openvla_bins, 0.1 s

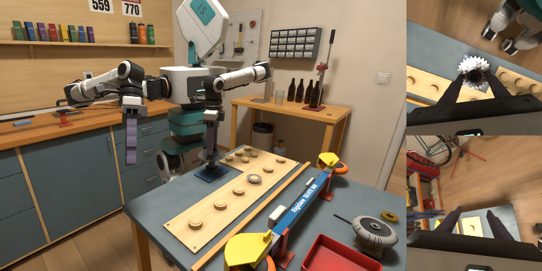R -202 70 593, 4 99 -15, -36 16 92, 77. L 36 51 884, -1 93 36, 25 -35 91, 70. Base. Camera 481, 0 -93 -36

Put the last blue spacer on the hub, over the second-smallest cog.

128 128 128 128 128 128 154 128 128 128 128 128 128 144 128 128 128
